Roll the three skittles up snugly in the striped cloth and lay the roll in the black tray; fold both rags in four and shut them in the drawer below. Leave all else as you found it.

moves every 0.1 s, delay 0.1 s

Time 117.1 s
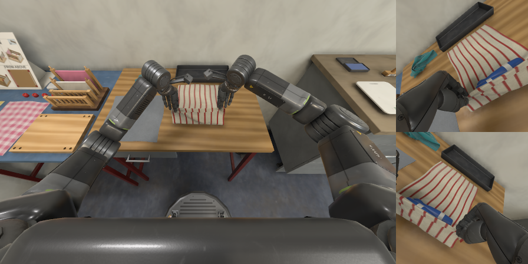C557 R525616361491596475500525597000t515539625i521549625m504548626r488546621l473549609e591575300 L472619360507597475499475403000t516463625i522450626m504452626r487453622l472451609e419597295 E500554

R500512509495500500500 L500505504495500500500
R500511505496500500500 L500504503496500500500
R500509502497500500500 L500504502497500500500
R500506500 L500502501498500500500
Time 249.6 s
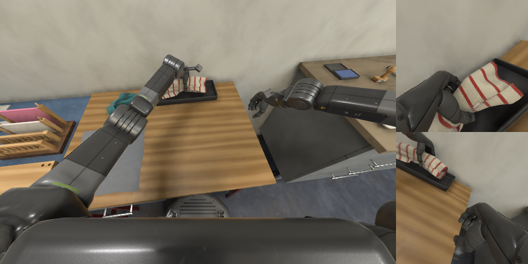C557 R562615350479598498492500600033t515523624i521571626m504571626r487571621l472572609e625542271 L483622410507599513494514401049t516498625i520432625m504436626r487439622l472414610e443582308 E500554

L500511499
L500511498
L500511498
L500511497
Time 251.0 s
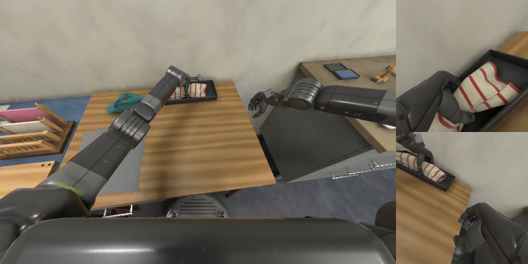C557 R562615350479598498492500600033t515523624i521571626m504571626r487571621l472572609e625542271 L483632408508599513494514401049t516498625i520432625m504436626r487439622l472414610e444586306 E500554

hold
L499500498
hold
L499500499
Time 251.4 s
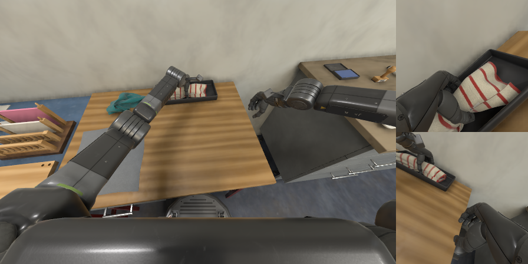C557 R562615350479598498492500600033t515523624i521571626m504571626r487571621l472572609e625542271 L483632408508599513494514401049t516498625i520432625m504436626r487439622l472414610e444586306 E500554

L499499499
hold
hold
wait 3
L499499498t499485500i500506499m500503499r500499500l500499500
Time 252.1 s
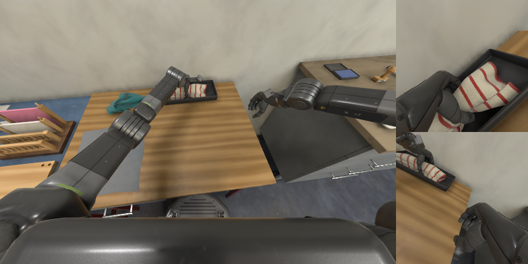C557 R561615350479598498492500600033t515523624i521571626m504571626r487571621l472572609e625542272 L483633408508599513494514401049t516498625i520432625m504436626r487439622l472414610e445586306 E500554

L499499497t499491500i501494500m500490500r500490501l501498499
L499499497t499498500i501481500m500479500r499477501l501495499
L499498497t499502500i500479500m500475499r500474499l501496499
L499498497t499505500i500482499m500481499r500481499
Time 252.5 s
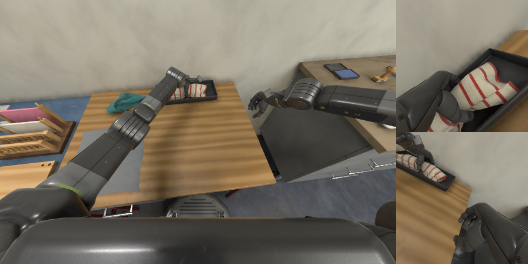C557 R561615350479598498492500600033t515523624i521571626m504571626r487571621l472572609e625542272 L483633408508599513494514401060t516495625i521419626m504421626r487422623l472409609e444587306 E500554

L499499496i500492499r501491499l500498499
L499499496t500501500i500498500r501496499l500497499
L499498497e495500500
Le497498501
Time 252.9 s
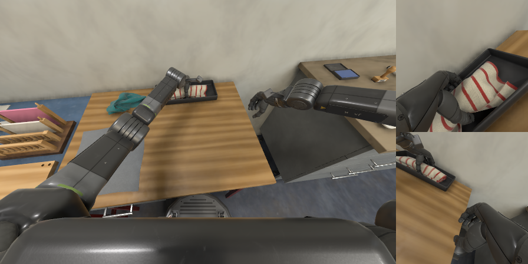C557 R561615350479598498492500600033t515523624i521571626m504571626r487571621l472572609e625542272 L483633407508599513494514401077t515499625i521407625m504407625r488408622l473406607e443588305 E500554

hold
hold
hold
hold
hold
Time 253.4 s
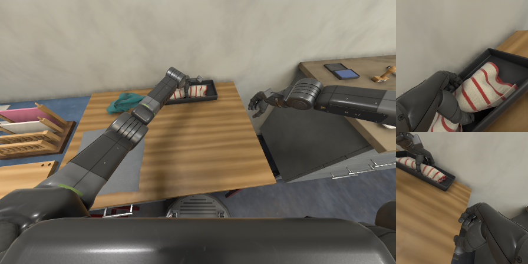C557 R562615350479598498492500600033t515523624i521571626m504571626r487571621l472572609e625542272 L483633407508599513494514401077t515499625i521407626m504407625r488407621l473405607e442587305 E500554

hold
L499493498
L499487498
L499479498
L499473497
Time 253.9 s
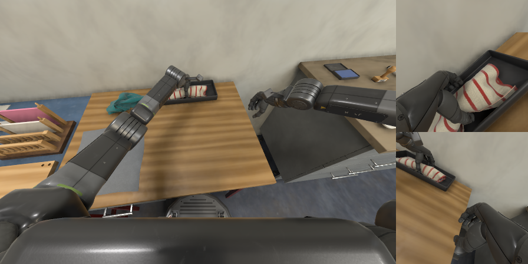C557 R561615350479598498492500600033t515523624i521571626m504571626r487571621l472572609e625542272 L483630406508599513494514401076t515499625i521407626m504407625r488407621l473405607e442587305 E500554

L498467496
L497466494
L496471493500499500500
L494478492499498500500
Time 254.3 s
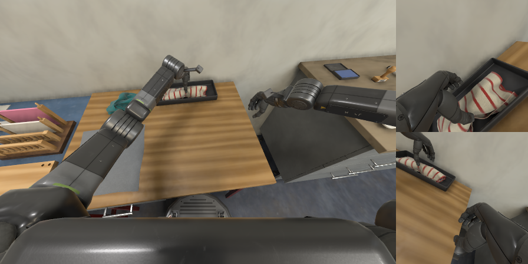C557 R561615350479598498492500600033t515523624i521571626m504571626r487571621l472572609e625542272 L483618405508599513494514401076t515499625i521407626m504407625r488407621l473405607e439585306 E500554

L490483491499497500500
L486485490498497499500
L480488488498497500500
L476489487498497500500
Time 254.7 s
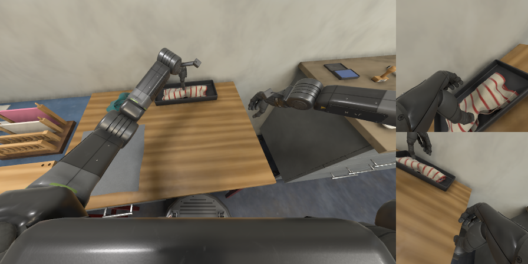C557 R561615350479598498492500600033t515523624i521571626m504571626r487571621l472572609e625542272 L479612402507599512498512401076t515499625i521407626m504407625r488407621l473405607e435585306 E500554

L472491485498497500500
L468491484498497500500
L463493483498497500500e470503491
L460494483498497500500
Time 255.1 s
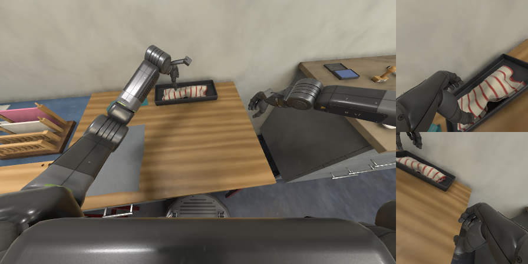C557 R562615350479598498492500600033t515523624i521571626m504571626r487571621l472572609e625542272 L468609396507599510502510401076t515499625i521407626m504407625r488407621l473405607e427588304 E500554

L461496483498497500500
L465497485498498500500
L473498488
L481498492499499500500
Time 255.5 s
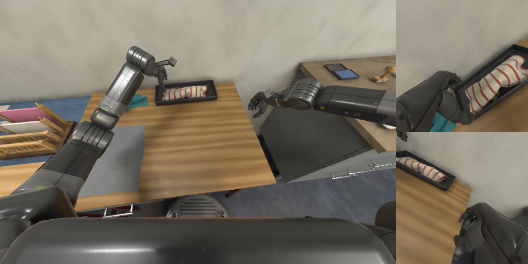C557 R562615350479598498492500600033t515523624i521571626m504571626r487571621l472572609e625542272 L454608391506599508505508400076t515499625i521407626m504407625r488407621l473405607e415589299 E500554

L490499495
hold
hold
hold
B500503501
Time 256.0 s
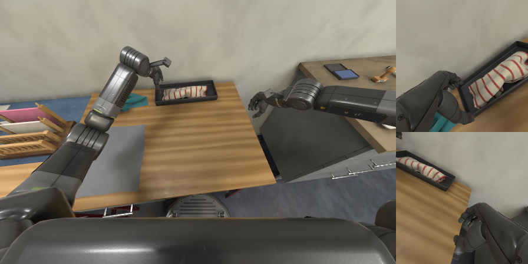C557 R562615350479598498492500600033t515523624i521571626m504571626r487571621l472572609e625542272 L451608389506600507506507400076t515499625i521407626m504407625r488407621l473405607e412590297 E500554

B498511503
B496522505
B493534508
L495499498 B491545511
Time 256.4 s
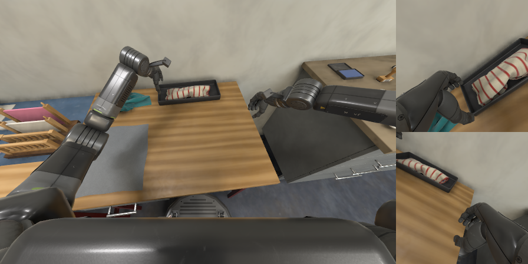C557 R561615350479598498492500600033t515523624i521571626m504571626r487571621l472572609e625542272 L450607389506600507506507400076t515499625i521407626m504407625r488407621l473405607e412590297 E500554

B489553513
B488560514
B487565515
B487566515
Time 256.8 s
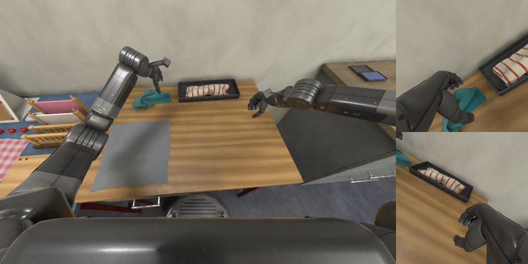C557 R561615350479598498491500600033t515523624i521571626m504571626r487571621l472572609e628542272 L450608389506600507506507400076t515499625i521407626m504407625r488407621l473405607e415590298 E500554

B487566516
B487563515
B488558514
B489552512
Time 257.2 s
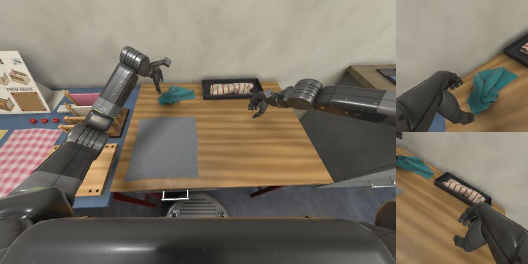C557 R562615350479598498492500600033t515523624i521571626m504571626r487571621l472572609e629542272 L451608389506600507506507400076t515499625i521407626m504407625r488407621l473405607e416590298 E500554

B492543511
B494532508
B496521505
B498509502
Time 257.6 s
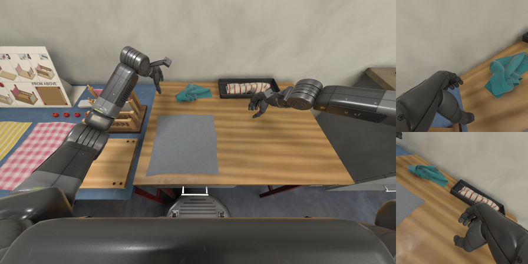C557 R562615350480598498492500600033t515523624i521571626m504571626r487571621l472572609e628542272 L452608389507599507506507400076t515499625i521407626m504407625r488407621l473405607e415590298 E500554

hold
hold
hold
hold
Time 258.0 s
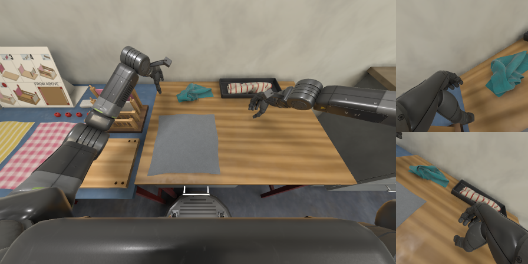C557 R562615350479598498492500600033t515523624i521571626m504571626r487571621l472572609e624542272 L451607389506600507506507400076t515499625i521407626m504407625r488407621l473405607e411590297 E500554

hold
hold
R497498499500500502500
R492498499499501505500
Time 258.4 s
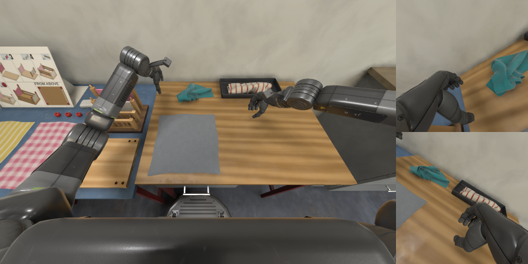C557 R562615350479598498492500600033t515523624i521571626m504571626r487571621l472572609e625542272 L451608389506600507506507400076t515499625i521407626m504407625r488407621l473405607e412590297 E500554

R484496498498501508500
R475493497497502512500
R468490496496502516500
R462487496494503520500e498509505
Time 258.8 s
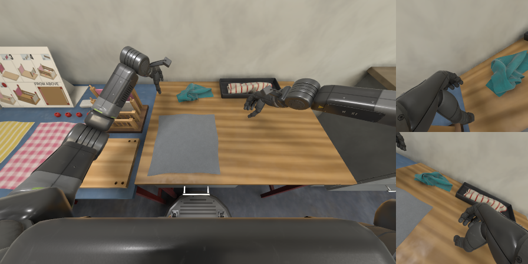C557 R555613350467594496493502600033t515523624i521571626m504571626r487571621l472572609e624543273 L451608389506600507506507400076t515499625i521407626m504407625r488407621l473405607e412590297 E500554

R457483496493504524500e496512508
R454477496492505528500e496514507 L500499499
R450472496490505532500e496512508
R450463497488506535500e495514508
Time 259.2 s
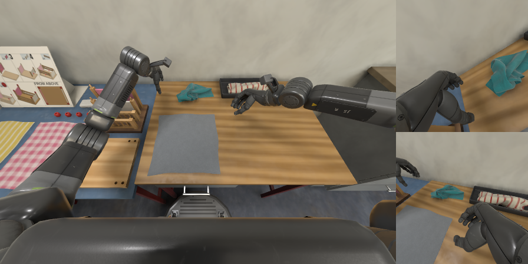C557 R537606348438578490497510599033t515523624i521571626m504571626r487571621l472572609e623547275 L451608389506600507506507400076t515499625i521407626m504407625r488407621l473405607e412590297 E500554

R451459498486508538500e494517509
R454450501484510541500e494519508
R460446504482511544500e493521508
R468442508480511545500
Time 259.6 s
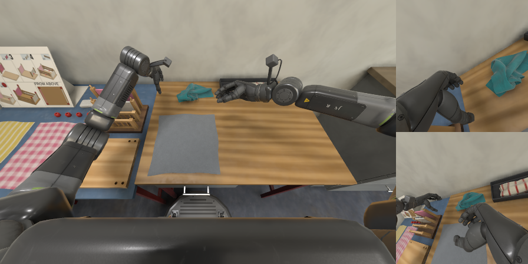C557 R517588348407535488498528596033t515523624i521571626m504571626r487571621l472572609e621552279 L451607389506600507506507400076t515499625i521407626m504407625r488407621l473405607e412590297 E500554

R479440513478512547500
R490440518475513549500
R504445524473515551500
R517451528470515552500
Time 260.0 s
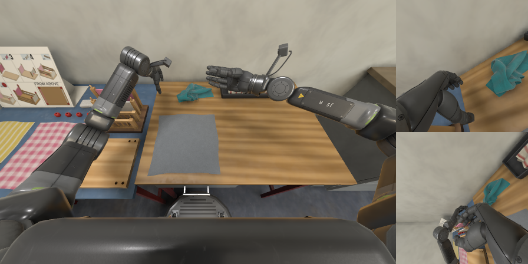C557 R510563355404471503488552585033t515523624i521571626m504571626r487571621l472572609e618561281 L451608389506600507506507400076t515499625i521407626m504407625r488407621l473405607e412590297 E500554

R529461532468516552500e492531499
R539474534466516551500e491532497
R547489535464515551500e491532495
R552500532463514551500e492531493
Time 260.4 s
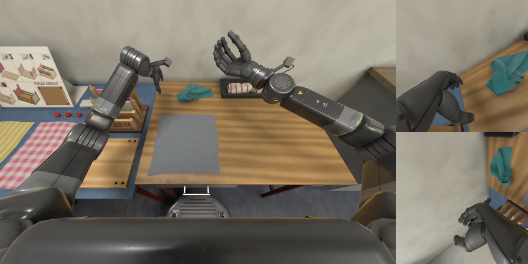C557 R524548369446428543462567564033t515523624i521571626m504571626r487571621l472572609e615573281 L451607389506600507506507400076t515499625i521407626m504407625r488407621l473405607e412590297 E500554

R552507527464512550500e493527492
R546509519466508548500e495520493
R539508512468505547500e497514493
R531508506470502545500e498510495
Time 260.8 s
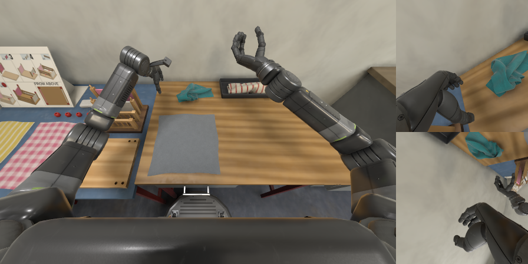C557 R545551381501441581427554541033t515523624i521571626m504571626r487571621l472572609e613582278 L451607389506600507506507400076t515499625i521407626m504407625r488407621l473405607e412590297 E500554

R523508503471501544500e497508497
R515514503470500544500e496507500
R505524504466501545500e493505505
R494536505462502545500e489504510
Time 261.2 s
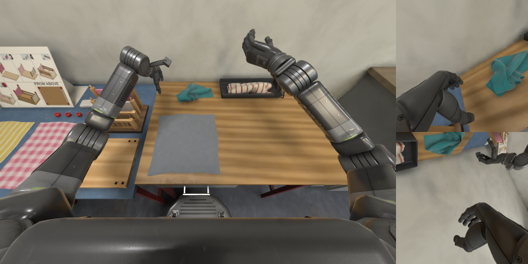C557 R555557383525486596405517527033t515523624i521571626m504571626r487571621l472572609e612586276 L451607389506600508506507400076t515499625i521407626m504407625r488407621l473405607e412590297 E500554

R484542504460503543500e486502515
R476544500461504538500e485501517
R472541497462505532500e485499518
R472535493465505526500e485498517
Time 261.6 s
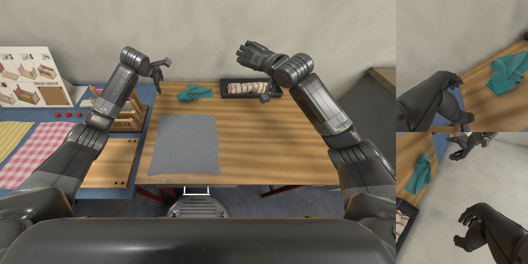C557 R549577384520548585408479533033t515523624i521571626m504571626r487571621l472572609e608587281 L451608389506600507506507400076t515499625i521407626m504407625r488407621l473405607e412590297 E500554

R474529491469505522500e486497515
R476525490473506518500e488497513
R479520490476506515500e489497512
R481515490479505512500e490497510
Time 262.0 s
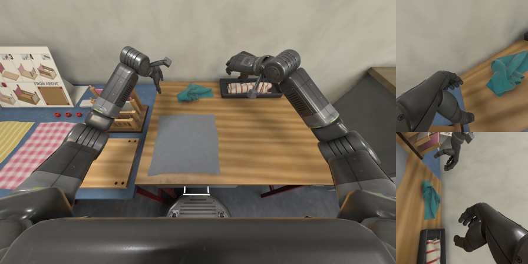C557 R538589380506582558418471550033t515523624i521571626m504571626r487571621l472572609e603586287 L451607389506600508506507400076t515499625i521407626m504407625r488407621l473405607e412590297 E500554

R485511491483504510500e492498508
R488507492487503507500e494498506
R493505494491502505500e496499504
R496502496495501502500
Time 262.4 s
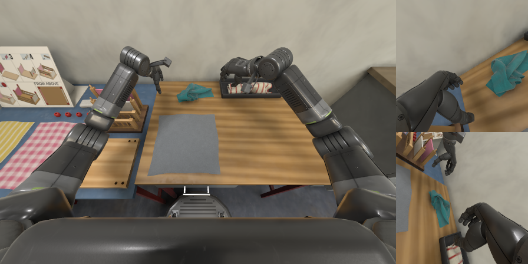C557 R533594376498592538425473560033t515523624i521571626m504571626r487571621l472572609e600585290 L451608389506600507506507400076t515499625i521407626m504407625r488407621l473405607e412590297 E500554

hold
hold
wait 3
R501498499
hold
